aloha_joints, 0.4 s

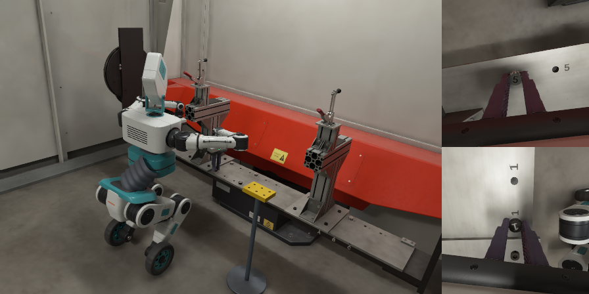R joints 98 58 -106 123 -92 80 169, 377 -238 33, 0 0 -100, -97 26 0, 24. L joints 94 35 -105 60 99 -80 -163, 593 299 34, 0 0 -100, -12 -99 0, 23. Torso joints 40. Base. Camera -1185 -1350 1043, 75 52 -41, 60 -80 7
[1.637, 0.608, -1.835, 1.053, 1.730, -1.403, -2.842, 0.18, 1.704, 1.015, -1.854, 2.139, -1.605, 1.390, 2.954, 0.18, 0.040, 0.000, 0.000, 0.000]

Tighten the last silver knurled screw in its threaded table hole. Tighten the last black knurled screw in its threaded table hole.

[1.634, 0.607, -1.834, 1.051, 1.729, -1.401, -2.843, 0.26, 1.704, 1.014, -1.854, 2.139, -1.606, 1.390, 2.959, 0.26, 0.040, 0.000, 0.000, 0.000]
